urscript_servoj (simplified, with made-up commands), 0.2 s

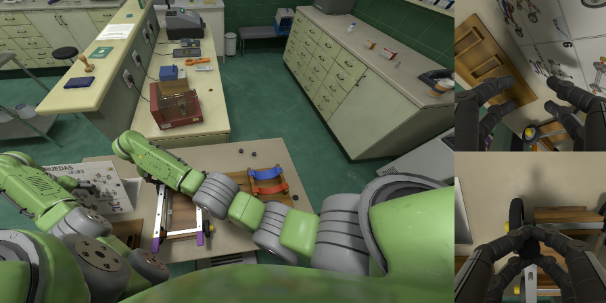R joints -53 27 53 20 137 124 -80, 417 246 154, 0 0 -100, -1 -100 0, 0, tips 20 -4 147, 18 7 146, -18 6 146, -18 -2 145. L joints 50 -5 92 13 127 141 -138, 355 523 167, -8 -13 -99, 84 -54 0, 38, tips 18 27 146, 18 -27 146, -18 -27 146, -18 27 147. Torso joints 777. Base. Head -8 56. Camera 104 -6 784, 55 -8 -83, -14 -99 0
right: servoj([-0.9226, 0.4703, 0.9250, 0.3430, 2.3862, 2.1604, -1.3928])
right: rq_move(255)
right: set_thumb([0.020, -0.004, 0.147])
right: set_index([0.018, 0.007, 0.146])
right: set_middle([-0.018, 0.006, 0.146])
right: set_ring([-0.018, -0.002, 0.145])
left: servoj([0.8813, -0.0820, 1.6125, 0.2254, 2.2083, 2.4620, -2.4033])
left: rq_move(177)
left: set_thumb([0.018, 0.027, 0.146])
left: set_index([0.018, -0.027, 0.146])
left: set_middle([-0.018, -0.027, 0.146])
left: set_ring([-0.018, 0.027, 0.147])
set_torso([0.777])
set_base([0.000, 0.000, 0.0000])
set_head([-0.1396, 0.9791])

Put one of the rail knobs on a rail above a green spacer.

right: servoj([-0.9232, 0.4583, 0.9338, 0.3472, 2.3848, 2.1626, -1.3934])
right: set_thumb([0.018, 0.006, 0.142])
right: set_index([0.018, -0.006, 0.140])
right: set_middle([-0.018, -0.007, 0.140])
right: set_ring([-0.018, 0.009, 0.140])
left: rq_move(176)
left: set_middle([-0.018, -0.028, 0.146])
set_base([0.000, 0.000, -0.0001])
set_head([-0.1382, 0.9790])
